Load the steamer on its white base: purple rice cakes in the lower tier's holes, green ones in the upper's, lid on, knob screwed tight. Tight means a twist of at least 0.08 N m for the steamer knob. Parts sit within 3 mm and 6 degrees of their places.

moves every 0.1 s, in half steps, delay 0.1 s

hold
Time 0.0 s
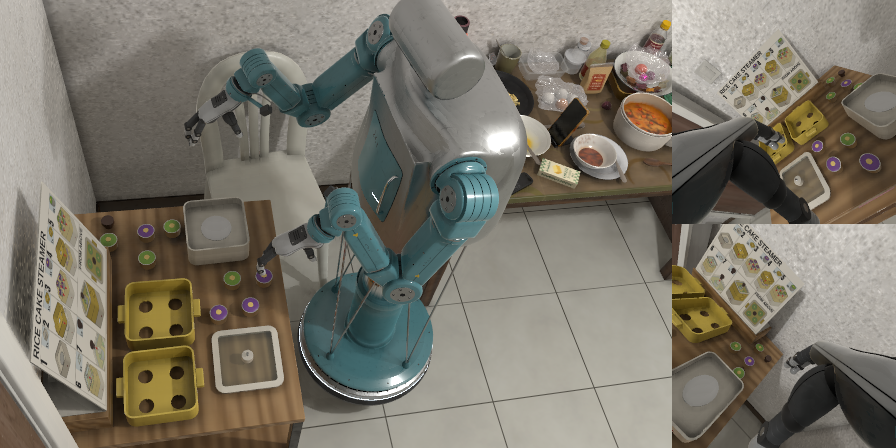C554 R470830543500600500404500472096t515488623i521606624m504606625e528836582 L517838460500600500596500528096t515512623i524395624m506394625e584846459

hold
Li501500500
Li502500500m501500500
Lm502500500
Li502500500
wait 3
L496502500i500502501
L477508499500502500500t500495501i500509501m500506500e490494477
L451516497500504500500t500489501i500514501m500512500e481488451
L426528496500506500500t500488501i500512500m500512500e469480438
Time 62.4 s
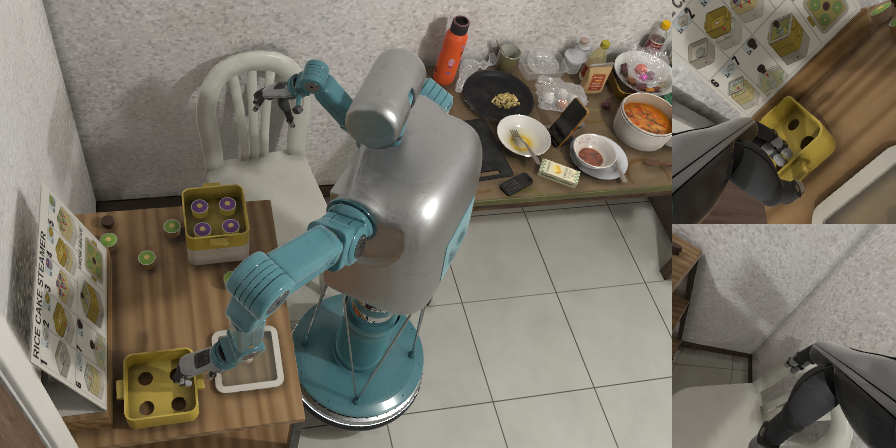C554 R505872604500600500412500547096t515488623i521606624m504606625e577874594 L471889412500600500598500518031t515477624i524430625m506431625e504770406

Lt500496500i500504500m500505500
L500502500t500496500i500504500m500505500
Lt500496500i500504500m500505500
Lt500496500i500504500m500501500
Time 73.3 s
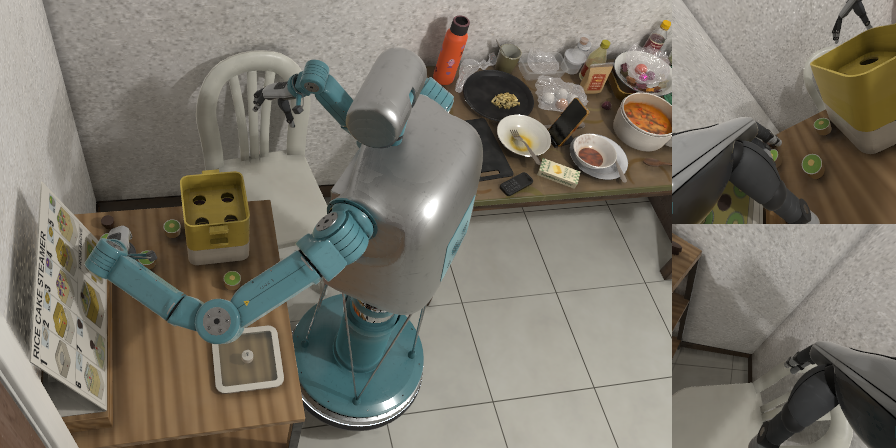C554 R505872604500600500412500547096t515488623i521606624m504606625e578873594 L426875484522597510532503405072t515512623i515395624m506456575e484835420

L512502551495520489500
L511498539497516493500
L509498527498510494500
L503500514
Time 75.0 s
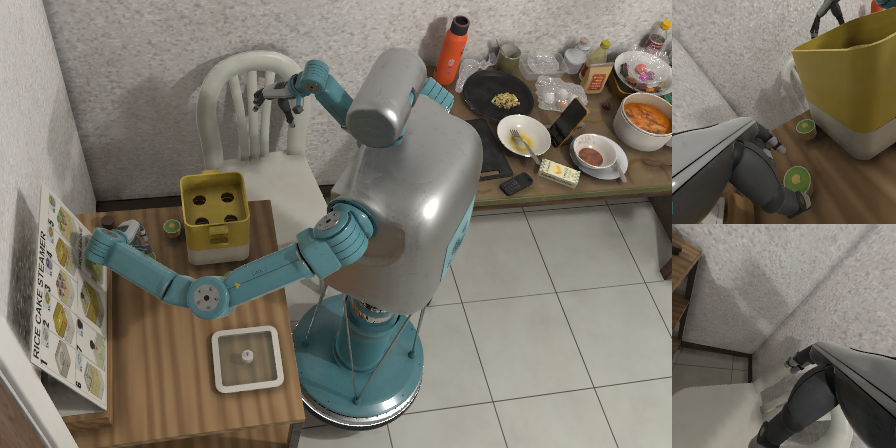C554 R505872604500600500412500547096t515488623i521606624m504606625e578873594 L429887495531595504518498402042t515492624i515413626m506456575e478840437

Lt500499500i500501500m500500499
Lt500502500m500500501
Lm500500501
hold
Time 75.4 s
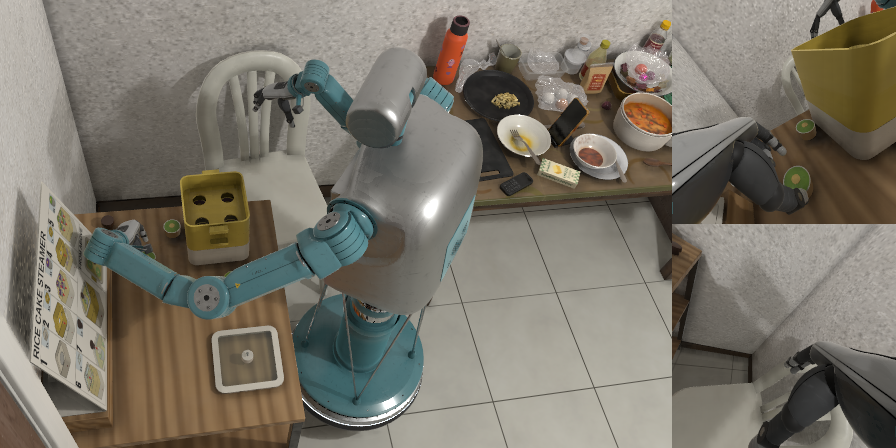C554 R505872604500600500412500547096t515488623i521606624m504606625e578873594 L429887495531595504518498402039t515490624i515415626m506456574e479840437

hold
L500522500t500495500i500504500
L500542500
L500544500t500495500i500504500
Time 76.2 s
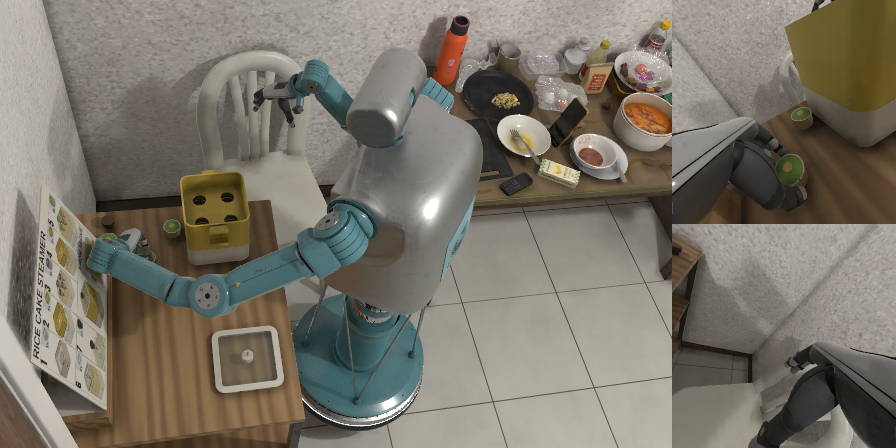C554 R505872604500600500412500547096t515488623i521606624m504606625e578873594 L429897495531595504518498402030t515484624i515423626m506456574e479843440

Lt500496500i500505500
Lt500496500i500506500
Lt500499500i500506500
Lt500497499i500504499
Lt501492499i501508498m500500497
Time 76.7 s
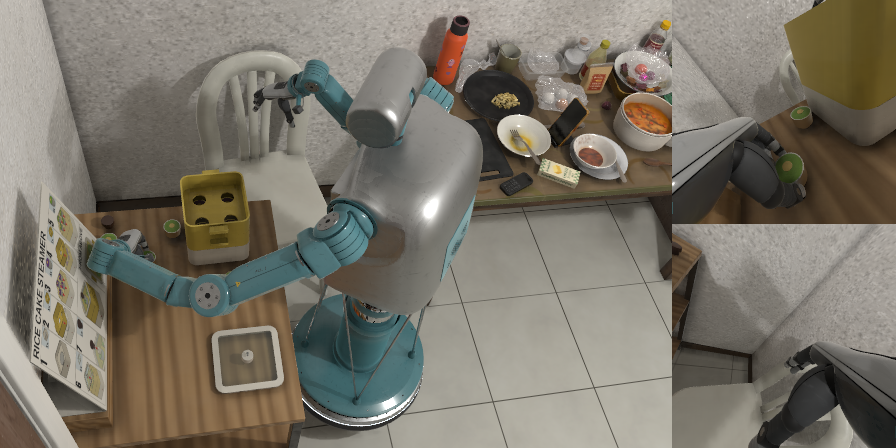C554 R505872604500600500412500547096t515488623i521606624m504606625e578873594 L429897495531595504518498402025t515482625i515427626m506456574e479843440

Lt501487498i501511497
Lm500500497
Lt501487498i501511498m500500497
Lm500500497
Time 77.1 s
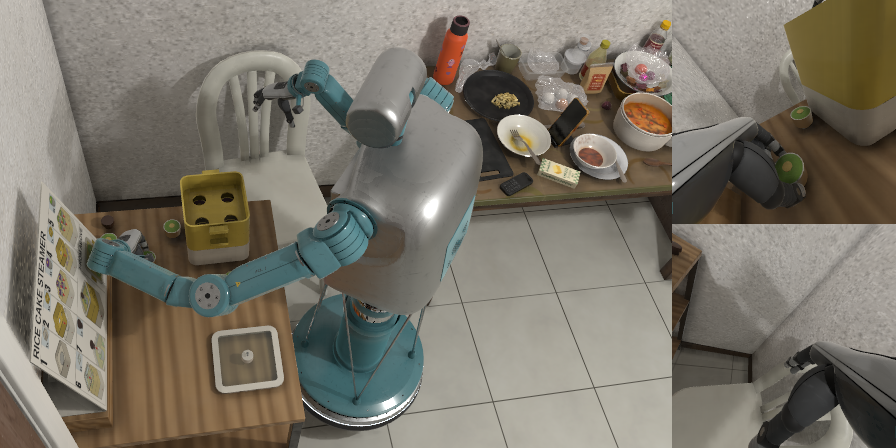C554 R505872604500600500412500547096t515488623i521606624m504606625e578873594 L429897494531595504518498402024t515481624i515429625m506456571e479843440

L500496500m500500497
L500474500
L500446500500502500500m500500497
L501420502500508500500
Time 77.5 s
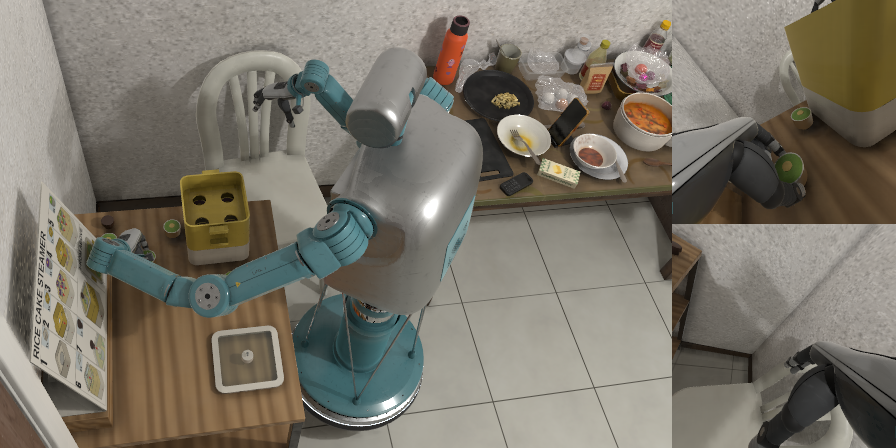C554 R505872604500600500412500547096t515488623i521606624m504606625e578873594 L429895494531595504518498402023t515481624i515428625m506456568e479843440

L503402501500514500500
L509392505500520500500t500488498m500500497e478454500
L516390508499526498500e479452506
L530394509499530498500
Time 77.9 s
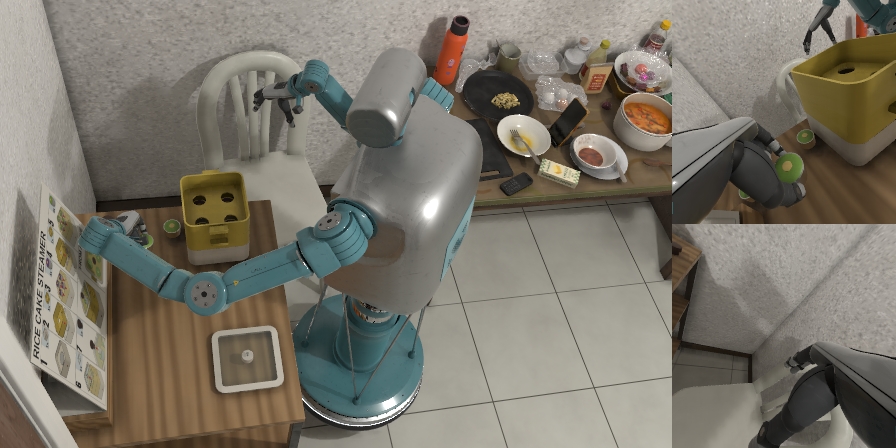C554 R505872604500600500412500547096t515488623i521606624m504606625e578873594 L429875495530595501509498400023t515481624i515428625m506456565e476835438

L541400516501530497500m500499499
L556410520502528499500
L571422525500528500500
L585438528499530498500
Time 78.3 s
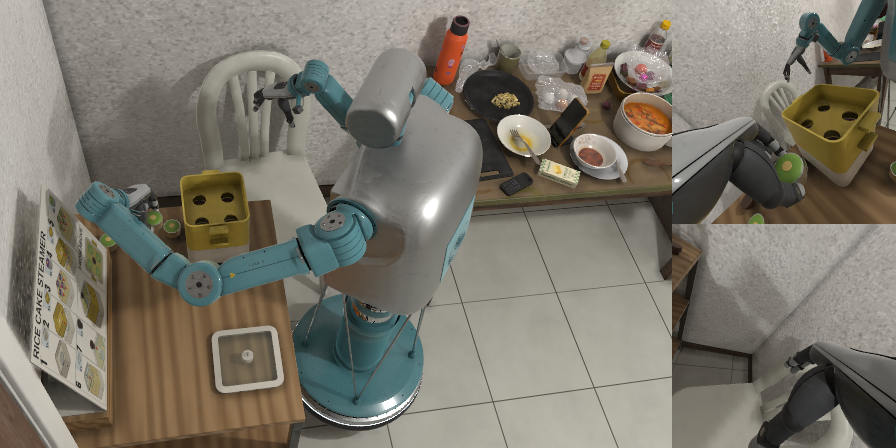C554 R505872604500600500412500547096t515488623i521606624m504606625e578874594 L438854498530595495487498401024t515481624i515428625m506456563e473828439

L593454531501530497500
L601472535501528497500e500498496
L605488535499528498500e501496493
L605504535499528498500e502508504
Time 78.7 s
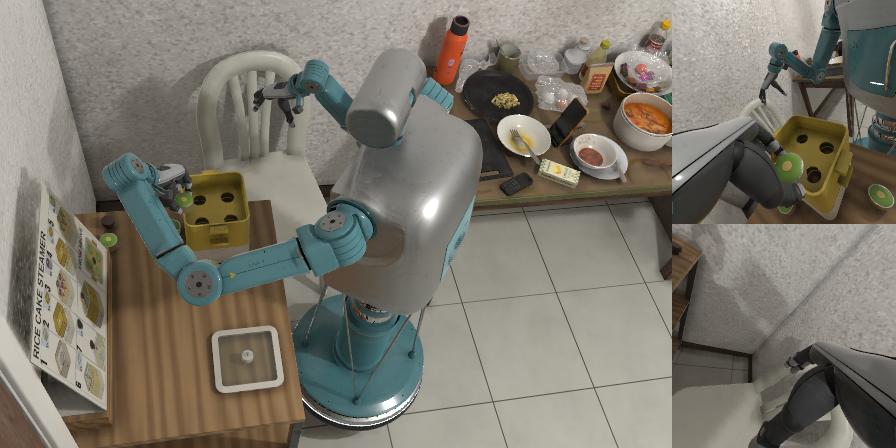C554 R505872604500600500412500547096t515488623i521606624m504606625e578874594 L457844504528595488466498406024t515481624i515428625m506455563e473828439

L598518533501528497500e503520514
L578526527501528497500
L553528519501526497500
L529520512501516497500
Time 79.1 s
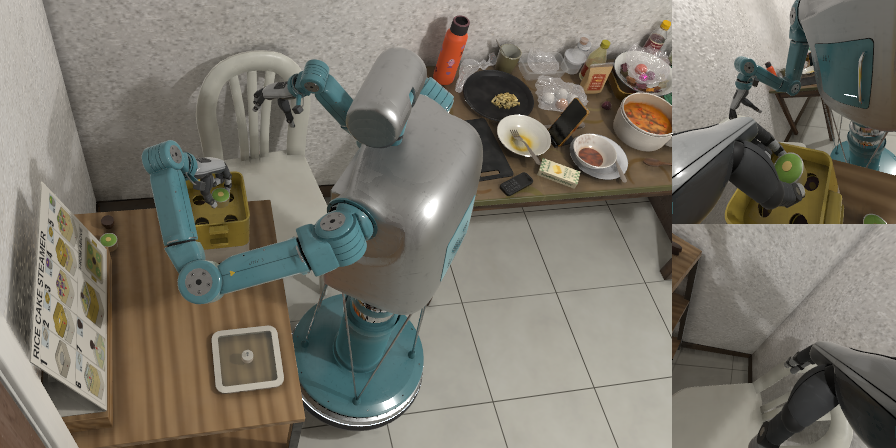C554 R505872604500600500412500547096t515488623i521606624m504606625e578873594 L478847511524595481445497417024t515481624i515428625m506455563e473831442

L513510505501508497500
L505502502
hold
hold
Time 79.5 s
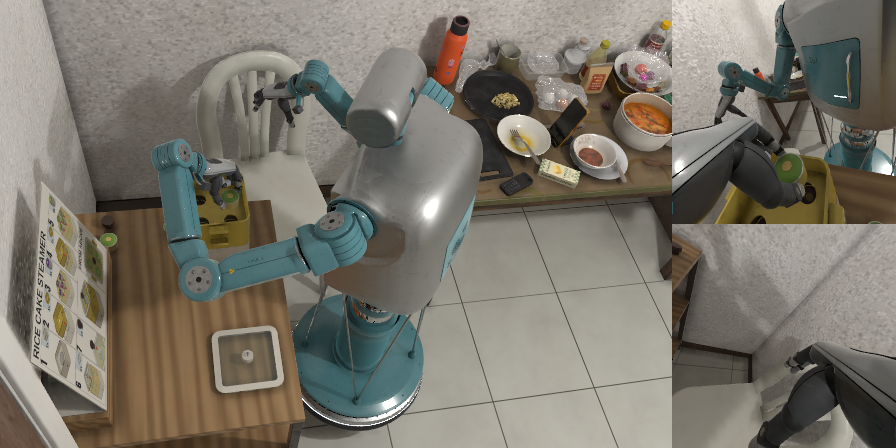C554 R505872604500600500412500547096t515488623i521606624m504606625e578873594 L481849512524595480440498420024t515481624i515428625m506455563e474832443

hold
hold
L501526497
L501552497
L501562497
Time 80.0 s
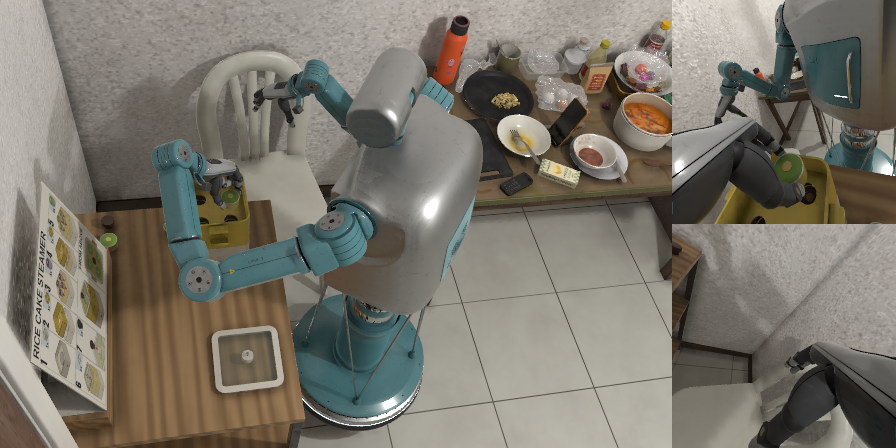C554 R505872604500600500412500547096t515488623i521606624m504606625e578873594 L481851512524595480440499420024t515481624i515428625m506455563e474833443

L499560498
L499548498
L500532500
L500520500
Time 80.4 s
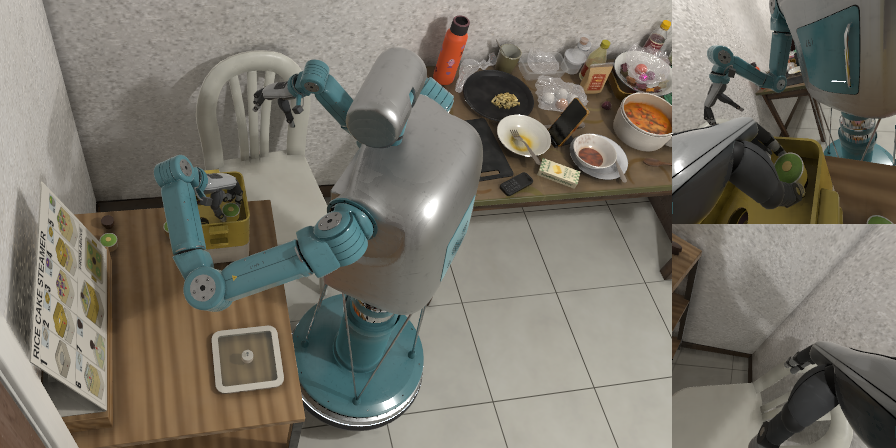C554 R505872604500600500412500547096t515488623i521606624m504606625e578873594 L481864511524595480440499420024t515481624i515428625m506455563e477839440

L500514500
hold
L500502500
hold
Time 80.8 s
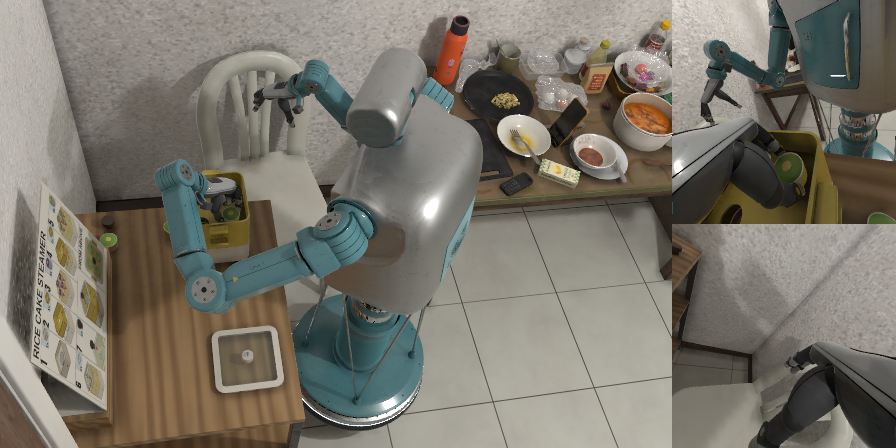C554 R505872604500600500412500547096t515488623i521606624m504606625e578873594 L481866511524595480440499420024t515481624i515428625m506455563e477840440

hold
L500500500500498500500t501494499i501506499
Lt500499500i500501500
Lt500501500i500499500
Lt500502500i500498500
L500498500500502500500t500502500i500498500
L500494500t500503500i500497500
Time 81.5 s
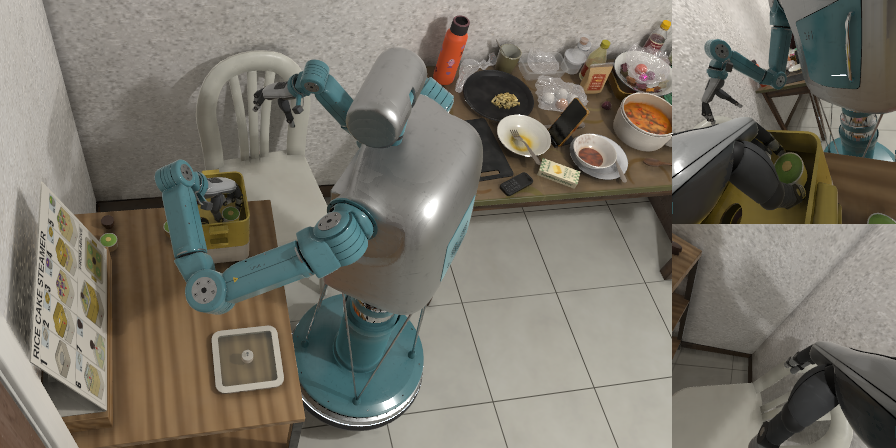C554 R505872604500600500412500547096t515488623i521606624m504606625e578873594 L481866511524595480441498420027t515483624i515426626m506455563e477839440

L500476500t500508500i500491500m500501504
L501454497501500502500t500508500i500490500m500501507
L501434487504504505500m500502507
L501428471508510510500m500500506
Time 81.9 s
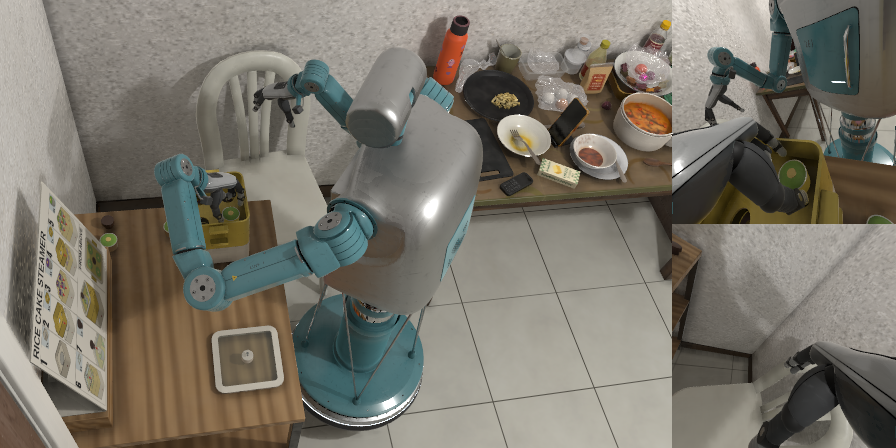C554 R505872604500600500412500547096t515488623i521606624m504606625e578873594 L481859511523595481440498420038t515490624i515417626m506457568e476838440

L510436446512516514500m500500505
L520454423516520517500
L524486410518522518500
L524520410518522518500e552478388
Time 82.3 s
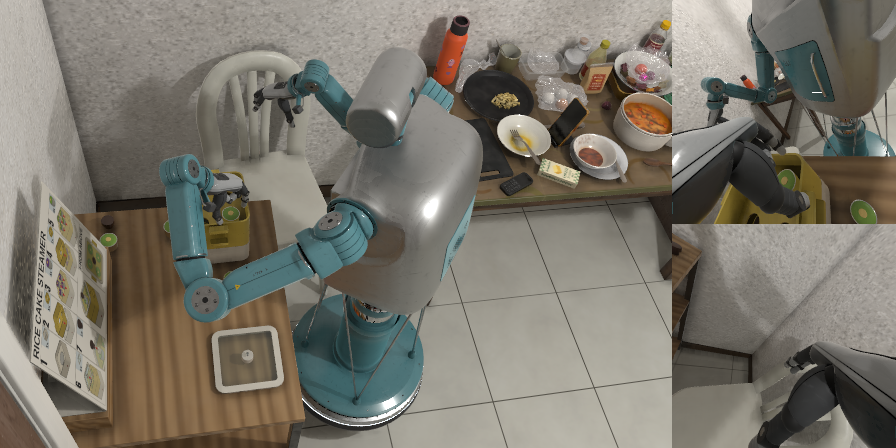C554 R505872604500600500412500547096t515488623i521606624m504606625e578873594 L484848498509599489431499428041t515492624i515415626m506457574e477832431

L517556426519522516500
L508580445519522516500
L503594464519520516500
L499596477521520515500
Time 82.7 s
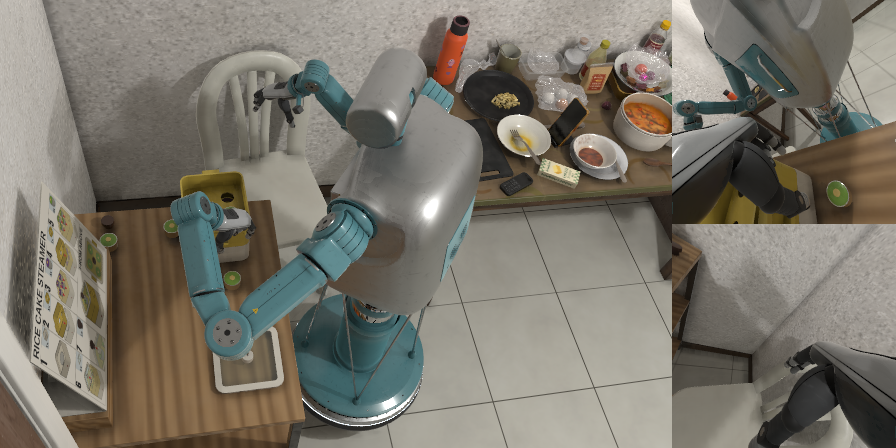C554 R505872604500600500412500547096t515488623i521606624m504606625e578874594 L486861485496600503420498439041t515492624i515415626m506457574e490828409

L496596484523522514500
L494592491523522514500
L496576495520518511500
L497558497515514509500
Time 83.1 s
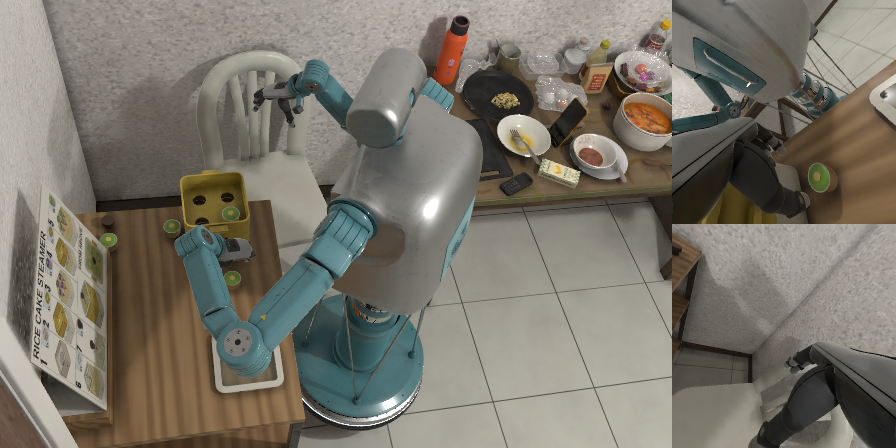C554 R505872604500600500412500547096t515488623i521606624m504606625e578874594 L485882483487597523411499454041t515492624i515415626m506457574e498827401

L497536499509508507500
L500516500
L500504500
L500500500500500500500
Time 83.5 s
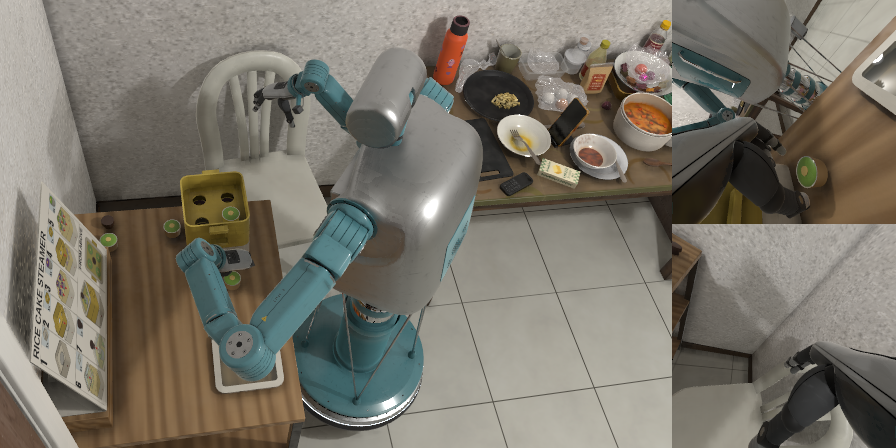C554 R505872604500600500412500547096t515488623i521606624m504606625e578874594 L485887483485595527410498457041t515492624i515415626m506457574e499828400

hold
hold
L500500500
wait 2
L500522500t501495500i500504500
L500544500
L500544500t500495500i500504500
L500534500t500496500i500505500
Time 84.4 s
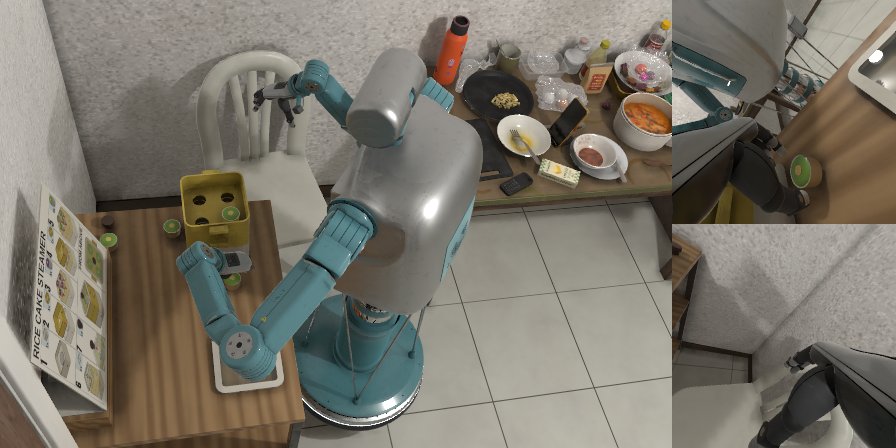C554 R505872604500600500412500547096t515488623i521606624m504606625e578874594 L485893483485595527410499457035t516488624i515419626m506457574e500832401

L500522500t500496500i500505500
L500512500i500505500
Lt500496500i500505500
Lt500496500i500506500
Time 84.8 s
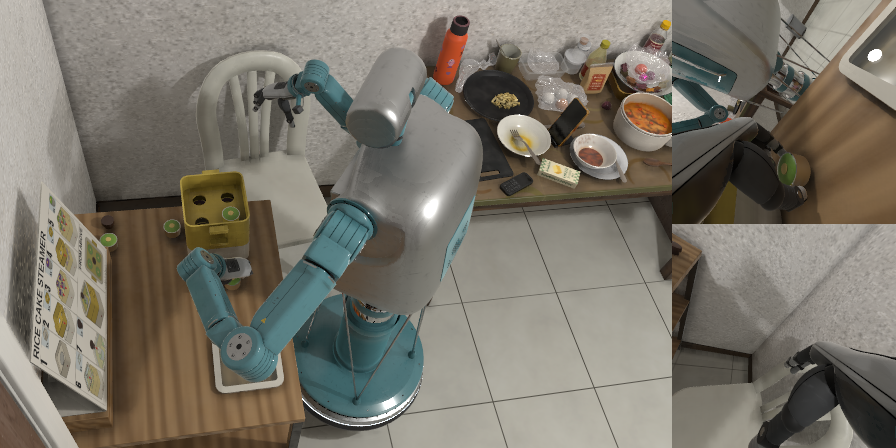C554 R505872604500600500412500547096t515488623i521606624m504606625e578874594 L485897483485595527410498457029t515484624i515424626m506457574e500833402

L500500500t500496500i500506500
Lt499500500i500501500
Lt500496500i500504499
Lt501492499i501509498m500500497
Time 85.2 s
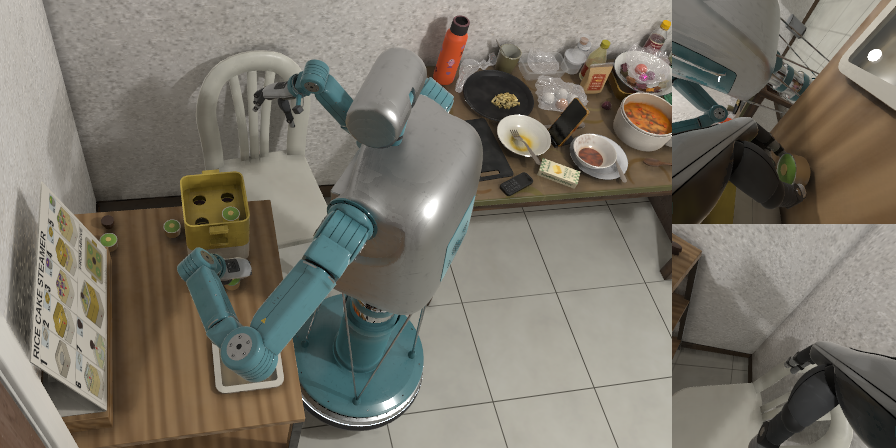C554 R505872604500600500412500547096t515488623i521606624m504606625e578874594 L485897483485595527410498457026t515483624i515427626m506457574e500833402

Lt501488498i501512497
Lt501488498m500500497
Lt501487498i501512498m500500497
Lm500500497
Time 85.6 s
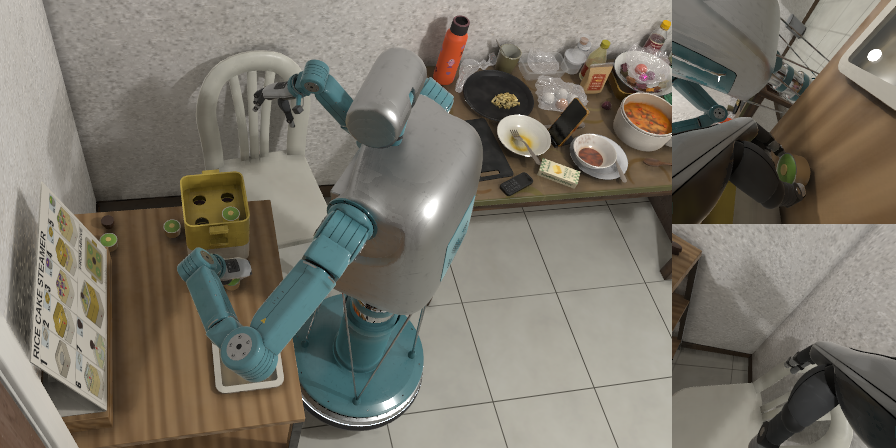C554 R505872604500600500412500547096t515488623i521606624m504606625e578874594 L485897483485595527410498457023t515481624i515429625m506457570e500833402

L500496500m500500497
L500474500m500500497
L500444500
L500418500m500500497
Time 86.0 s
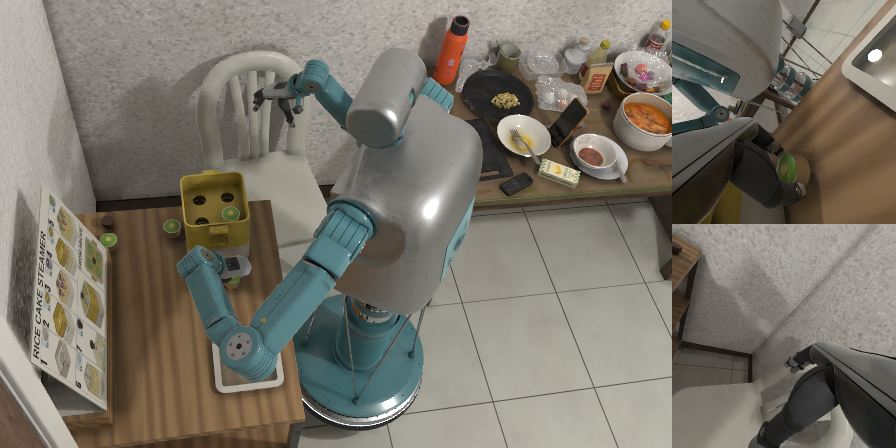C554 R505872604500600500412500547096t515488623i521606624m504606625e578874594 L485893483485595527410498457023t515481624i515429626m506457567e500832402

L500402500
L500394500
L498392501t500488498m500499498
L495394504500492500500
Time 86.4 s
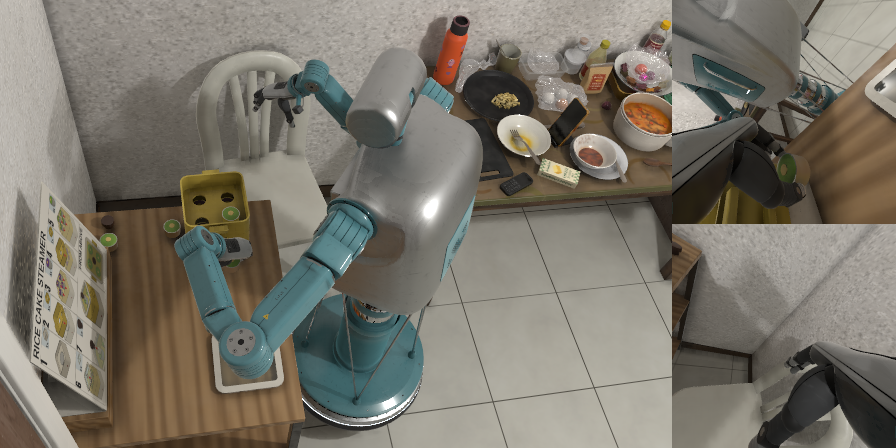C554 R505872604500600500412500547096t515488623i521606624m504606625e578874594 L484869483485595527410498457023t515481624i515429626m506456564e498821399

L489396511500484500500e493472499
L477406529499478498500e473510524
L465420551501474497500
L455444575502472499500
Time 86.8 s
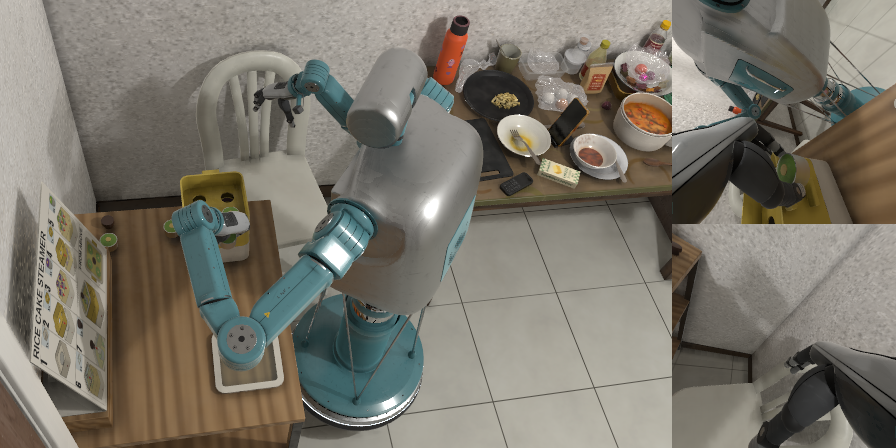C554 R505872604500600500412500547096t515488623i521606624m504606625e578873594 L480849488481595524418498443024t515481624i515429626m506456563e493822404

L449466588500472500500
L451484596500470500500
L449498598500470500500
L451510596501470502500
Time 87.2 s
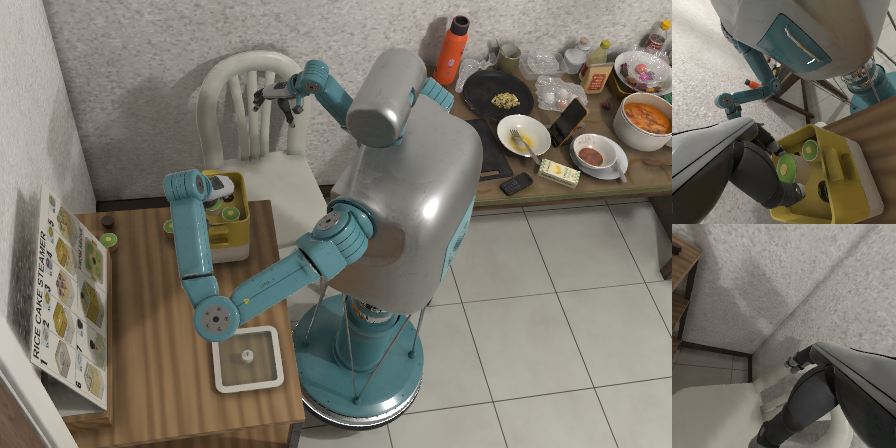C554 R505872604500600500412500547096t515488623i521606624m504606625e578873594 L470844505478595520430498429024t515481624i515429626m506456563e482829419

L455516592501470502500
L466518575501474502500
L476520553503478501500
L486514529503486501500
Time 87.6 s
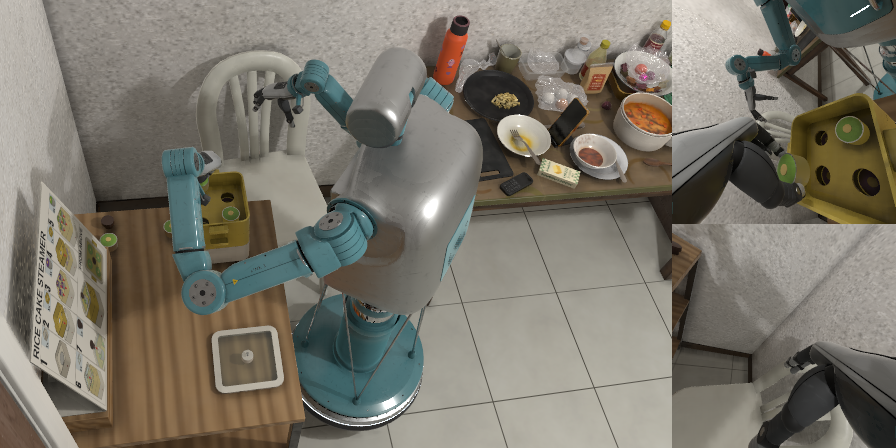C554 R505872604500600500412500547096t515488623i521606624m504606625e578873594 L461848524474595515447498415024t515481624i515429626m506456563e475833438

L492508512501492502500
L497504503
hold
hold
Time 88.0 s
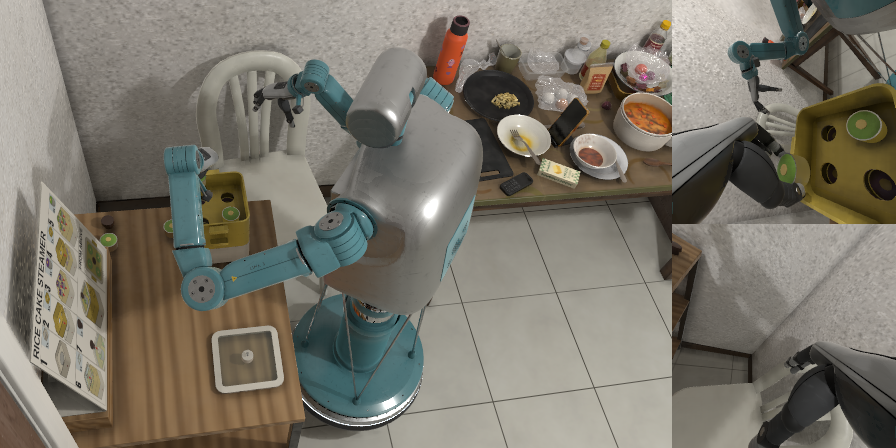C554 R505872604500600500412500547096t515488623i521606624m504606625e578873594 L460849525473595514450498413024t515481624i515429626m506456563e475833439

hold
hold
L500524500
L502550499
L501562497
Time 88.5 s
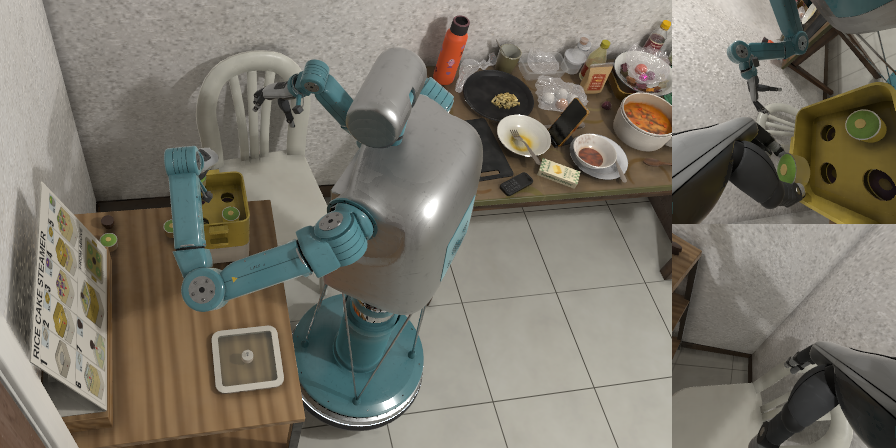C554 R505872604500600500412500547096t515488623i521606624m504606625e578873594 L460851525472595514450498414024t515481624i515429626m506456563e476834438

L502560499
L500546500
L500532500
L500522500
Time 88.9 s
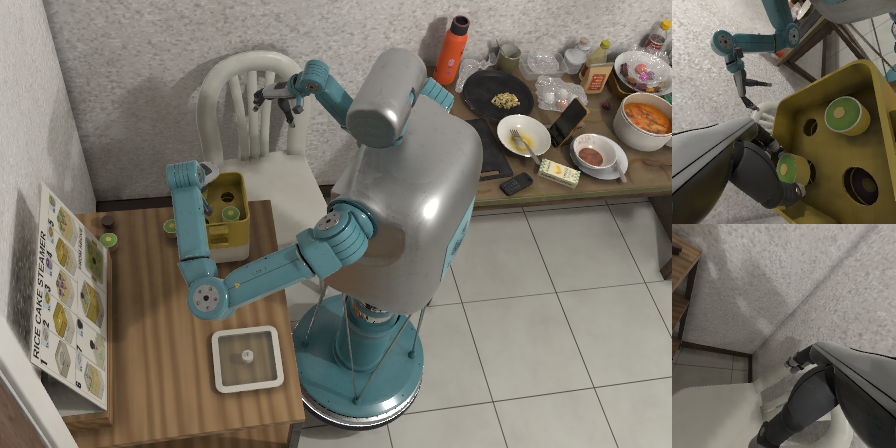C554 R505872604500600500412500547096t515488623i521606624m504606625e578873594 L460863525473595514450498414024t515481624i515429626m506456563e479840436

L500514500
hold
L500502500
hold
